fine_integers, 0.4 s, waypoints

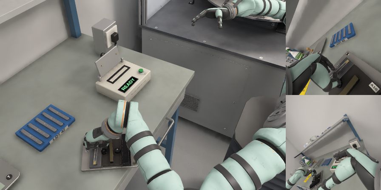R 415 -125 266, -7 98 -17, 100 7 -3, 81, tips 13 -10 103, 18 89 104, 3 90 105. L 554 406 38, 3 2 -100, -82 -56 -3, 1, tips 15 -29 90, 15 -50 91, 5 -37 62. Camera 191 734 743, 36 -61 -70, -87 -50 0
41550,-12501,26618,-12889,-13426,-10506,8060,1259,-1032,10331,1784,8896,10429,338,8961,10529,55395,40603,3808,-27544,14519,-264,115,1488,-2943,9015,1543,-4972,9139,517,-3664,6245

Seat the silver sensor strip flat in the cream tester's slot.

41513,-12512,26632,-12881,-13435,-10516,8060,1258,-1031,10331,1785,8896,10429,337,8960,10529,55353,40656,3445,-27608,14560,-204,132,1494,-2925,9020,1486,-4987,9185,470,-3672,6223
